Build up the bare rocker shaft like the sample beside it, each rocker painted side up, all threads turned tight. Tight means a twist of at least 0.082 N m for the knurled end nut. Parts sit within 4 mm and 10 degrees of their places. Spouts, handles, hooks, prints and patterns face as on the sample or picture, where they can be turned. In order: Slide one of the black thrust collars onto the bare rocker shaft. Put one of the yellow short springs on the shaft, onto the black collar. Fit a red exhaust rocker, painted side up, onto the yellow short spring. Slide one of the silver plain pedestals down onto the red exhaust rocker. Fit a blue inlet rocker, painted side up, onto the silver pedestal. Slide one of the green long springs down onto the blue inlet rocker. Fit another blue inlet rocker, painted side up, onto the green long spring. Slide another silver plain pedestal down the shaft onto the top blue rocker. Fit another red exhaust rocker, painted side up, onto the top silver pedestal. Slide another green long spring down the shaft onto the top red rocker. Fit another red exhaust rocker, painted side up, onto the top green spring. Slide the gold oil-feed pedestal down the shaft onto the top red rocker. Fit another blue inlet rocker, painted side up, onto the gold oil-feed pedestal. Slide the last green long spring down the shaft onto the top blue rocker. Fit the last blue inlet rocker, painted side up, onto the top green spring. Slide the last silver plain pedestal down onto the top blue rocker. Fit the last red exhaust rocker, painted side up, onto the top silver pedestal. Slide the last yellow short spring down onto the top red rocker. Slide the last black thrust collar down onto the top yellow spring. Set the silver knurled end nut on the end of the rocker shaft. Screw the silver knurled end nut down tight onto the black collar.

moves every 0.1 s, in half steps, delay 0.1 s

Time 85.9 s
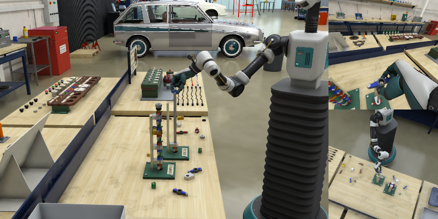C519 R518621679467587462425500566011t516527624i516562625m507545563r490543556l478542551e603627722

R504528500
R504540500
R504562500
R504580500
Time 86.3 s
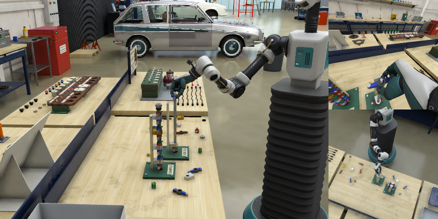C519 R517628679467587462425500566011t516528624i516562625m507545563r490543556l478542551e605629724

R504600500
R504610502
R504618502
R504618502
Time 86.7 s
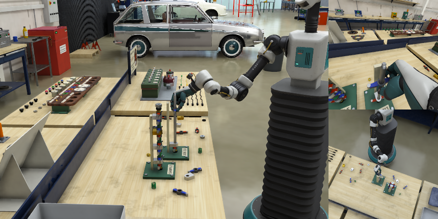C519 R517648679467587462425500566011t516528624i516562625m507545563r490543556l478542551e610635728

R504616500
R506616500
R504612500
R504604502
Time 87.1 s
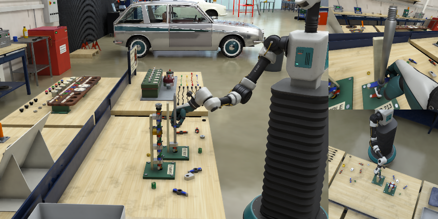C519 R517671679467587462425500566011t516528624i516562625m507545563r490543556l478542551e616640729

R504586502
R506568500500500500500
R506546500
R504528500
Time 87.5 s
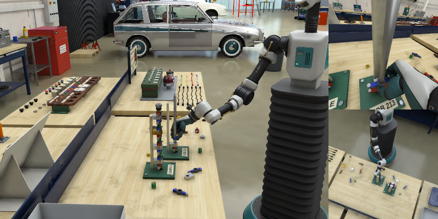C519 R517688679467587462424500566011t516528624i516563625m507545563r490543556l478542551e619641727

R504512502
hold
hold
Rt501507499i501491498
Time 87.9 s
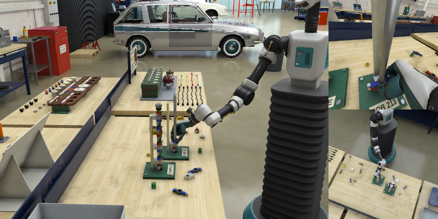C519 R517691679467587462424500566011t516528624i516563625m507545563r490543556l478542551e619641726

Rt500503499i500497499
Rt500499500i500501500
Rt499497500i500503500
Rt499495500i500504500
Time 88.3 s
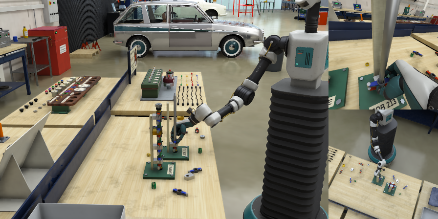C519 R518691679467587463425500566013t517527624i516565626m507545563r490543556l478542551e619641726

Rt499489500i500512499m500499505r500498504l501498502
Rt499492500i499510500m500499506r500499504l501498506
Rm500500506r500498507l500499504
Rm499500506r500500504l500499503
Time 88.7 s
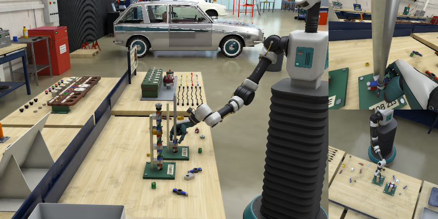C519 R518691679467587462425500566027t515518624i515575625m507544568r490542559l479540555e620641726

R502496500m499500505r500500503l500500502
R502494500r500500502
R502488500m500500502r500500502l500500502
R504478502r500500502
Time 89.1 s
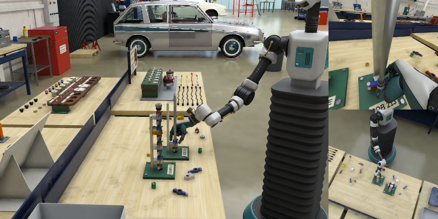C519 R518691679467587462425500566028t515517624i515576626m506544573r490541564l478539557e619641725

R512468509r500500502l500500502
R523462517r500499501l501500501
R537466526r500499501l501500501
R550478530500498500500
